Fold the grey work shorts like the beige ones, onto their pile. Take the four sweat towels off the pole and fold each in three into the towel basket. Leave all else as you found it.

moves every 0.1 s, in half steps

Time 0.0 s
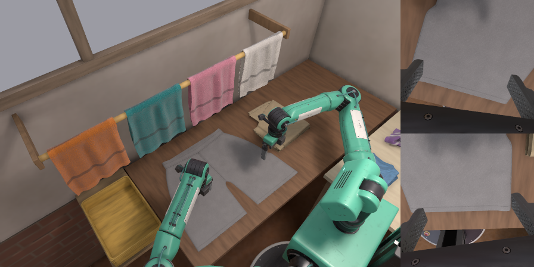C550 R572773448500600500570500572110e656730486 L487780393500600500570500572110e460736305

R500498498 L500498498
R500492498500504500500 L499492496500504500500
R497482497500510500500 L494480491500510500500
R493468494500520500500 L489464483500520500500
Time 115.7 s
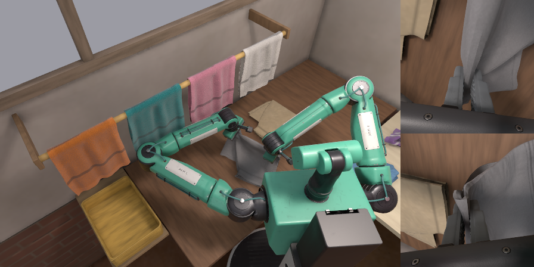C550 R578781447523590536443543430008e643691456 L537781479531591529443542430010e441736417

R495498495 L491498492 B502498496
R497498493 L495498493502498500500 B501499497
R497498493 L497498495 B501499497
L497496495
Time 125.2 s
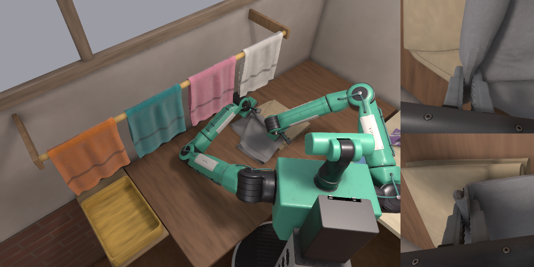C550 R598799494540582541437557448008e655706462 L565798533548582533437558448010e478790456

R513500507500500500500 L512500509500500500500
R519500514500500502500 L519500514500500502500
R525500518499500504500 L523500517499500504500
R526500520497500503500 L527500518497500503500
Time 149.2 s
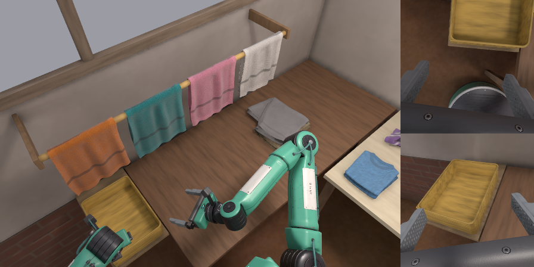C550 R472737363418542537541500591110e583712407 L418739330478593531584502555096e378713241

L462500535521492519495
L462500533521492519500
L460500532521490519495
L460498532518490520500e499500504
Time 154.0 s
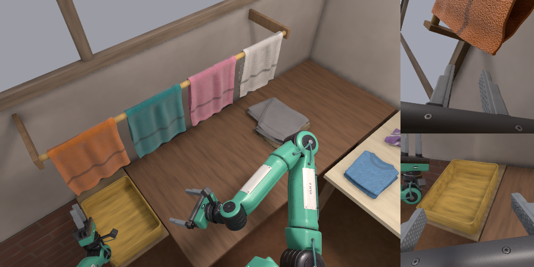C550 R472736363418542537541500591110e583712407 L375739365474417550470556577032e375741257

L516516501489500530500e498508491
L518518502489500532500e499504496
L518516502489500532500e499506496
L518522502489500532500e498514491
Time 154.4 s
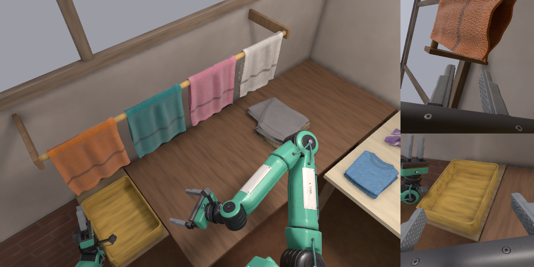C550 R472737363418542537541500591110e583712407 L378744366493418557457554572032e374742255

L516522501489500530500e498508489
L514518501491500525500e499504496
L510512500494500519500e499508496
L506506499
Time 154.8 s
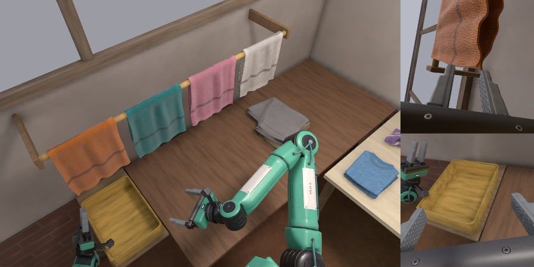C550 R472736363418542537541500591110e583712407 L380748366506421561448550569032e374743253

hold
hold
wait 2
L502498498500500502500
L501496496
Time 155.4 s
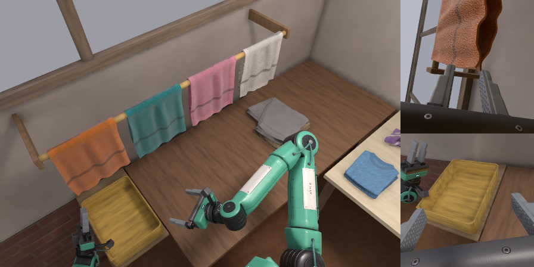C550 R472737363418542537541500591110e583712407 L380748366507421562448550569032e374744253

hold
hold
hold
R495502495493498503460
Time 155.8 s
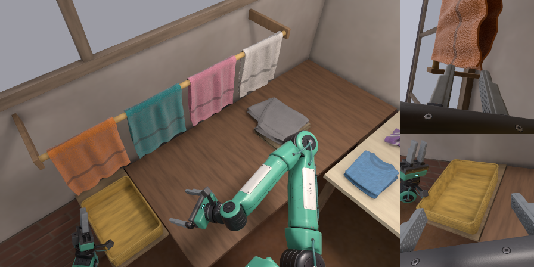C550 R472737363417542537541501591110e583712407 L380748366507421562448550569032e373743252

R486504491485498505460
R476506487474498507460
R471508484468496507460
R467510481464494507462
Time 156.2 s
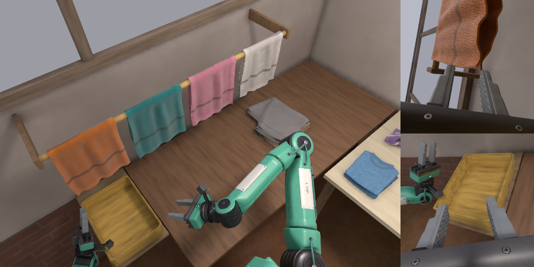C550 R466738360415545526539521590038e581716409 L380748366507421562448550569032e373743252

R467508481463496509500
R469506481463496509500
R471504482464496507500 L502498498
R471504482462498506500
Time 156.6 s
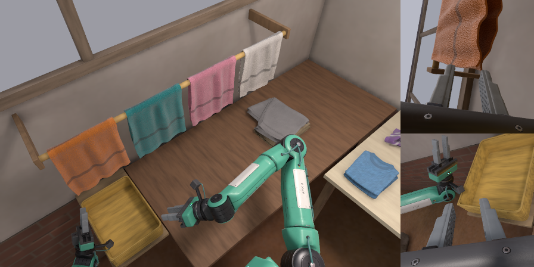C550 R459740356412546512535546581032e577723411 L380748366507421562447550569032e373743252

R471502484461498508500
R473504484462498506500e488532508
R473502484462498506500e485528505
R473498484462498506500
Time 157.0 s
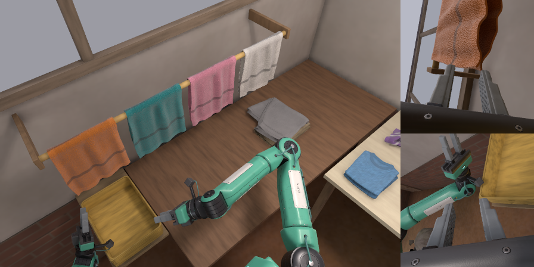C550 R452741353410544498532569565032e573729412 L380748366507421561448550569032e373743252

R474498486462498506500
R476498487462498506500
R478496489464498505500
R488496491477498503500
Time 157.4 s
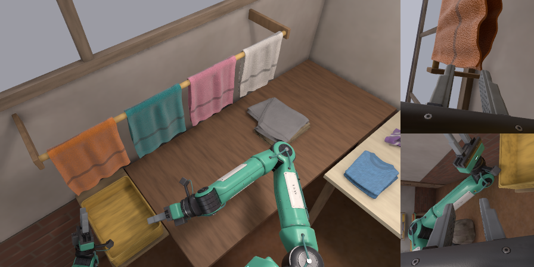C550 R447740351409539486529584545032e570736413 L380748366507421562448550569032e373743252

R497498497
hold
R502498498
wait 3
R501498496
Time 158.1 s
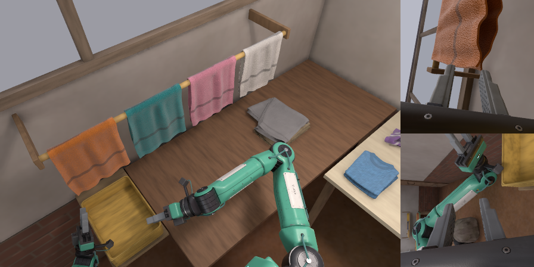C550 R447740351409539485529585544032e570738413 L380748366507421562448550569032e373743252

hold
hold
hold
R502492492493498503500
R497484483487494505500
